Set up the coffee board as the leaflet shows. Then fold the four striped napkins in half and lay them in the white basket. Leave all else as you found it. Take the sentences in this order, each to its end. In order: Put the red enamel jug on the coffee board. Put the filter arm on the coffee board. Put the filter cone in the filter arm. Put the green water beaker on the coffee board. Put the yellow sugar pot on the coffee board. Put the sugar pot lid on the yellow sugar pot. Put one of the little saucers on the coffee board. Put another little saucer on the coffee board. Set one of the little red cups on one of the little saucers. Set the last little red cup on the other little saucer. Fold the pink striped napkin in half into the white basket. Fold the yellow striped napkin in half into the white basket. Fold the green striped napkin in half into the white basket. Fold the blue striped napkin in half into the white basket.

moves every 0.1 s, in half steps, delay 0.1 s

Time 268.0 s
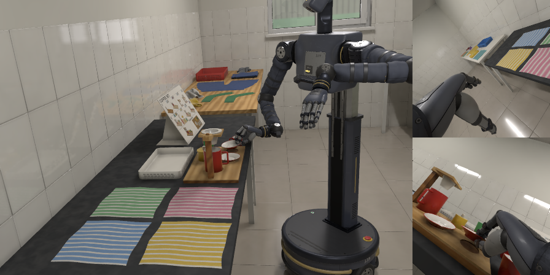C518 R525662724422557474443418492000t515534623i523546624m506547623r490543556l478542551e574630815 L583606592486597478551525582096t515512623i521396625m504394626r487394622l472396602e682567607

R500510500
R500514500
R500516500
R502514500
R502510500e496500496
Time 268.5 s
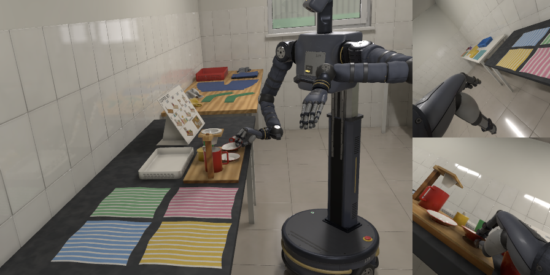C518 R525665724422557474443418492000t515534624i523546624m506547623r490543556l478542551e575630814 L583606592486597478551525582096t515512623i521396625m504394626r487394622l472396602e682567607

R500508500
hold
hold
hold
Rt502514496i497492496m499494496
Rt501500500i500499500m500499500
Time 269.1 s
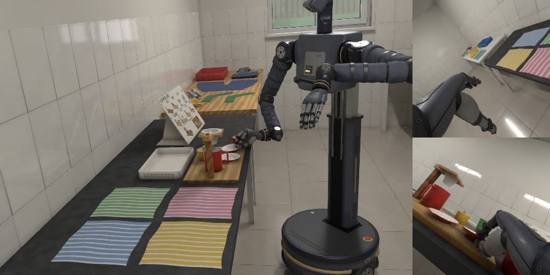C518 R525667724422557474443418492000t515534624i523546624m506547623r490543556l478542551e574630814 L583606592486597478551525582096t515512623i521396625m504394626r487394622l472396602e682567607

Rt500499500i500501500m500501500
Rt500497500i500503501m500502500
Rt500496500i500503500m500503499
Rt500492500i501510499m500511500r500499502l500499501
Rt500491501i500513501m500512501r500500504l500500503
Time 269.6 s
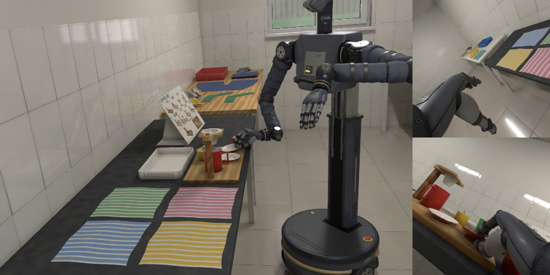C518 R525666724422557474443418492004t515532623i523549625m506552623r490543556l478542551e574630814 L583606592486597478551525582096t515512623i521396625m504394626r487394622l472396602e682567607

Rt500491502i500512501r500499504l500499503
Rt500490502r500499503l501497504
Rm500501501r500497504l501498504
Rt500489502r500498504l501499503
Rt499489502
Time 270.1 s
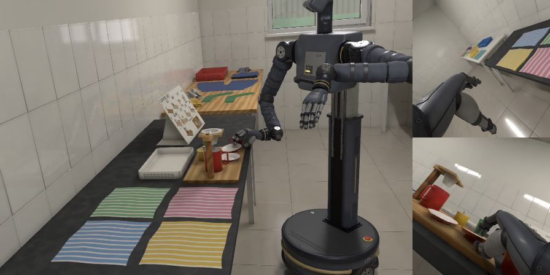C518 R525666724422557474443418492018t515530623i523563625m506563625r490541562l479539556e574630814 L583606592486597478551526582096t515512623i521396625m504394626r487394622l472396602e682567607

Rt499488502r500500502l500500502
Rt499487501r500500502
R502504502
R504504502t499486502
R508506502
R510506502t499486502
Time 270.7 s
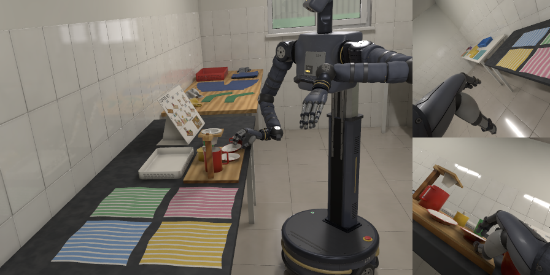C518 R525665724421556474444418492020t515528624i523563625m506563625r490540566l479539559e574630814 L583606592486597478551525582096t515512623i521396625m504394626r487394622l472396602e682567607

R512506503
R512506503t499485501
R512508503
R514508503
R516508503t498485502
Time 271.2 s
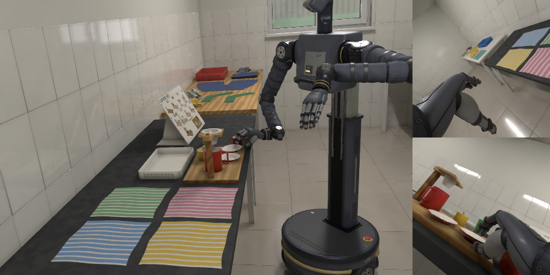C518 R527665724421556474444418492020t516528624i523563625m506563625r490540566l479539559e575630814 L583606592486597478551525582096t515512623i521396625m504394626r487394622l472396602e682567607

R518508503t498484502
R518508505
R518506505
R518506505t498483501
R520504505
